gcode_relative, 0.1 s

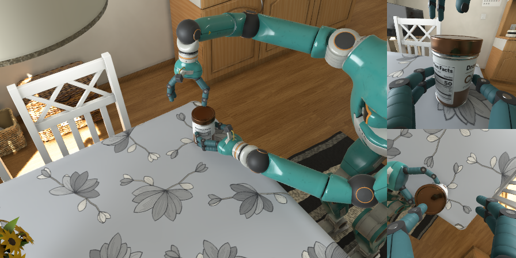R 582 -415 176, 11 7 -99, 64 -77 2, 93, tips 0 -56 146, 12 55 147, -12 54 146. L 552 -350 60, 18 -97 -17, -98 -19 0, 67, tips 0 47 145, 12 -38 147, -12 -37 147. Camera 1017 413 959, -34 -63 -70, -86 51 -5

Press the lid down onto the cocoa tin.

T1 G91 G1 X-9.7 Y-1.5 Z6.8 A0.0 B0.0 C0.0 S115.3
T2 G91 G1 X0.1 Y0.1 Z0.0 A0.0 B0.0 C0.0 S66.2
T2 M100 (thumb) 0.0 5.1 0.0
T2 M100 (index) 0.0 -4.0 0.0
T2 M100 (middle) 0.0 -4.0 0.0
